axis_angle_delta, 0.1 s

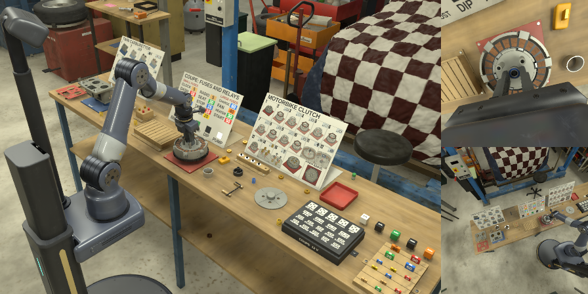R 556 89 94, 16 0 -99, 1 -100 0, 25. Base. Camera -476 -1135 1099, 59 59 -55, 71 -71 0

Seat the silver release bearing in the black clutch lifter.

position: 0.0 0.0 -0.5; gripper: 0.0
base: 0.0 0.0 0.0
